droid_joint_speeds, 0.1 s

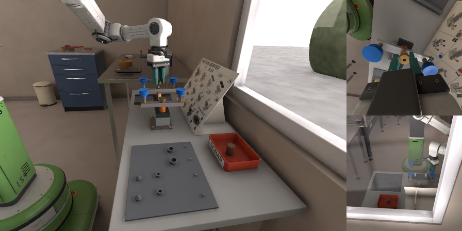R joints -90 63 99 121 -62 -97 -154, 629 127 182, 0 0 -100, 85 53 0, 28. Torso joints 560. Base. Camera 564 -649 395, 16 88 -45, 99 -16 3

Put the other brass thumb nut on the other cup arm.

[-0.01, -0.03, 0.04, -0.02, 0.04, 0.03, 0.02, 1.00, 0.000, 0.000, 0.000, 0.00]
